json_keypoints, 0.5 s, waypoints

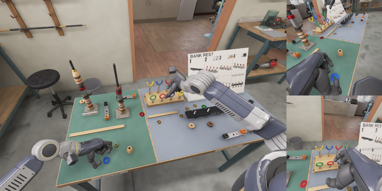R 566 -242 182, 22 42 -88, 88 -47 0, 36, tips 15 12 125, 15 81 126, 6 44 74, -10 41 64, -21 39 59. L 353 103 36, -34 -33 -88, -70 71 0, 24, tips 16 -20 107, 17 -73 107, 6 -44 74, -10 -40 66, -21 -39 59. Base. Head -12 45. Camera 113 -17 646, 69 -15 -71, -21 -98 0
{"right": {"points": [539.0, -291.8, 287.5, 541.1, -228.8, 181.7, 590.4, -254.9, 181.8], "thumb": [14.7, 11.7, 124.6], "index": [14.7, 81.2, 125.5], "middle": [6.0, 43.8, 74.0], "ring": [-9.8, 40.8, 63.8], "little": [-21.3, 38.9, 59.0]}, "left": {"points": [393.7, 142.3, 142.0, 338.1, 118.1, 36.2, 368.7, 87.1, 36.2], "thumb": [16.2, -19.8, 106.5], "index": [16.5, -73.1, 107.4], "middle": [6.2, -43.7, 74.2], "ring": [-10.2, -40.2, 65.7], "little": [-21.3, -39.4, 59.3]}, "base": [0.0, 0.0, 0.000], "head": [-0.208, 0.787]}

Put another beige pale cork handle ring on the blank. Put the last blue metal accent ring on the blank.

{"right": {"points": [463.5, -453.6, 240.8, 494.0, -399.0, 134.6, 525.6, -445.6, 134.7], "thumb": [14.8, 11.5, 124.6], "index": [14.6, 81.7, 125.5], "middle": [6.0, 43.8, 74.2], "ring": [-9.8, 39.8, 66.0], "little": [-20.9, 38.8, 59.3]}, "left": {"points": [393.2, 141.3, 138.7, 337.4, 117.3, 32.9, 368.6, 86.0, 32.8], "thumb": [16.2, -19.7, 106.7], "index": [16.5, -74.4, 107.1], "middle": [6.4, -43.7, 74.6], "ring": [-9.9, -40.2, 66.6], "little": [-21.1, -39.7, 59.6]}}
